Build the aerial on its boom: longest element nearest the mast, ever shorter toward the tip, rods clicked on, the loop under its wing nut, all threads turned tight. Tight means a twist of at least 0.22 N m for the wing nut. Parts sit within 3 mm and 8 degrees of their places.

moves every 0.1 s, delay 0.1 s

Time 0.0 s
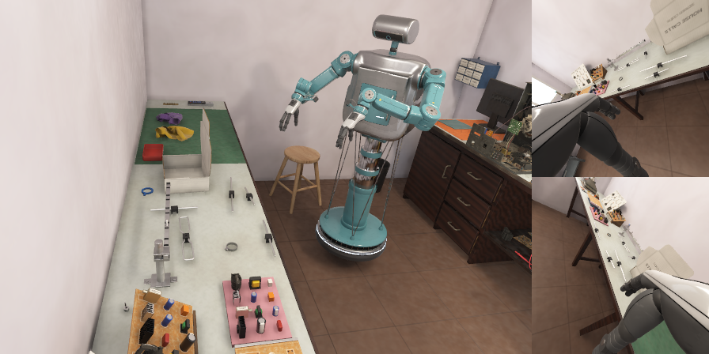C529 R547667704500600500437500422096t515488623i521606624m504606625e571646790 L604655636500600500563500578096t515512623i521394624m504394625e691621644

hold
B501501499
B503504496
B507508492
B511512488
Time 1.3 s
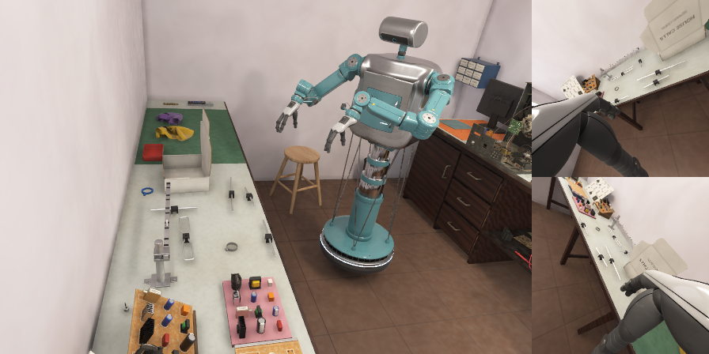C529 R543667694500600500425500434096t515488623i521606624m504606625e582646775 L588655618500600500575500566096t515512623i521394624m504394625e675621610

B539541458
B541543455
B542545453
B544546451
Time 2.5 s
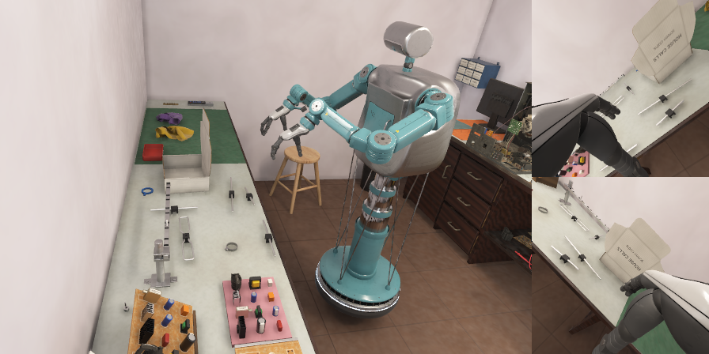C529 R525667674500600500403500476096t515488623i521606624m504606625e596646728 L530655586500600500597500524096t515512623i521394624m504394625e603621539

B549551447
B548550447
B547549448
B545548450
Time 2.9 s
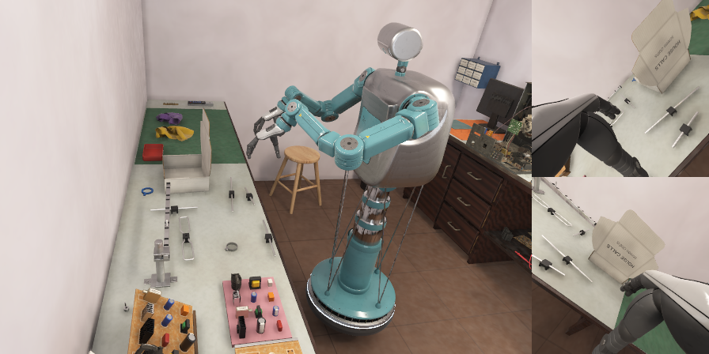C529 R516667670500600500400500492096t515488623i521606624m504606625e596646711 L507655582500600500600500508096t515512623i521394624m504394625e572621524

B543546452
B542544454
B540542456
B538540458
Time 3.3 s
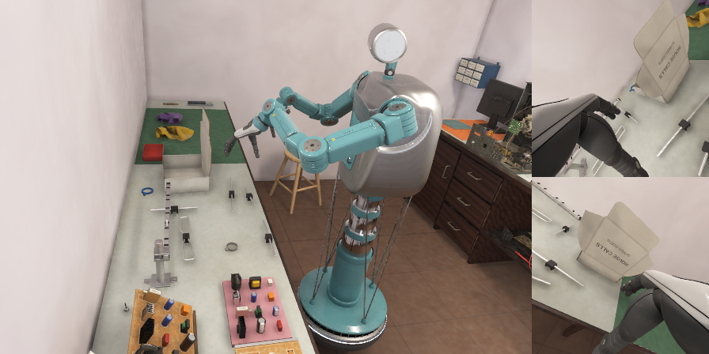C529 R509667667500600500400500507096t515488623i521606624m504606625e593646696 L486655581500600500600500493096t515512623i521394624m504394625e542621514

B535537461
B532535465
B529532468
B526528470
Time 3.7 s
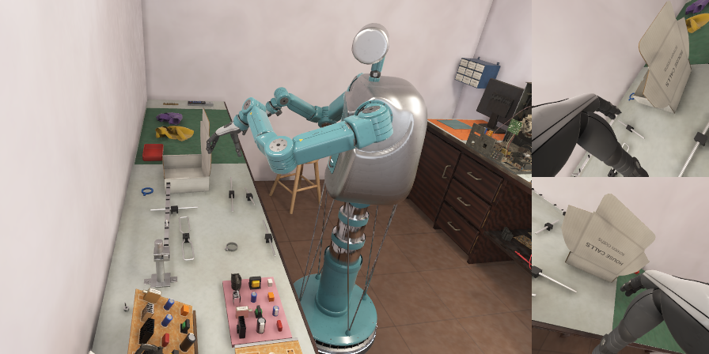C529 R502667665500600500402500518096t515488623i521606624m504606625e590646685 L470655583500600500598500482096t515512623i521394624m504394625e518621510

B523525474
B520522478
B517518481
B513515485
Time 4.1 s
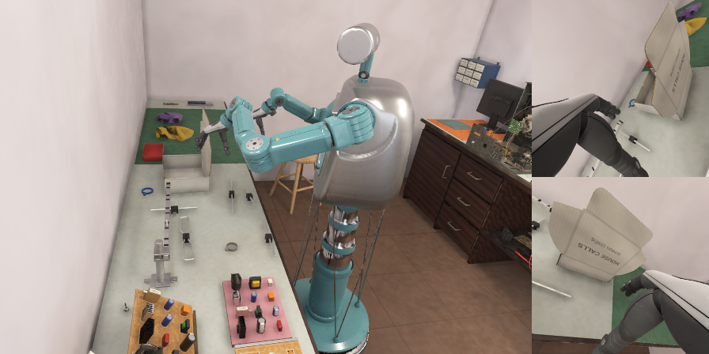C529 R498667665500600500403500525096t515488623i521606624m504606625e587646678 L460655585500600500597500475096t515512623i521394624m504394625e503621509

B509511489
B506507493
hold
hold
